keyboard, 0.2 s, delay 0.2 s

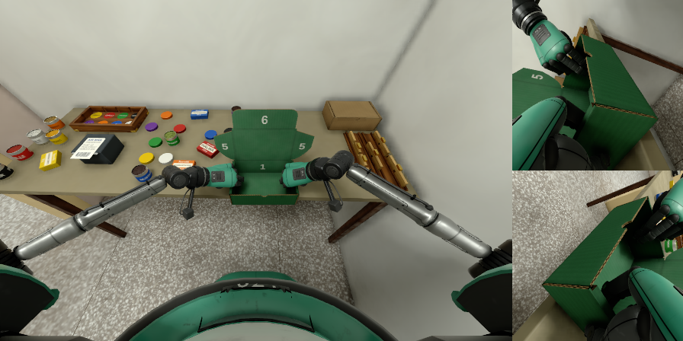R 134 526 342, 15 88 46, -98 18 -2, 4, tips 15 36 123, 22 56 123, 8 55 123, -10 42 58, -22 41 52. L -84 528 345, 14 86 50, -99 16 0, 3, tips 14 -37 123, 20 -55 123, 8 -56 124, -10 -44 56, -22 -42 51. Base. Head 0 49. Camera 1345, 0 80 60, 100 0 0

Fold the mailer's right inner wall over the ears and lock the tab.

R> d1 r1 j8 x4 thumb 0 1 -1 index 0 -1 -1 middle 0 -1 -2 L> x3
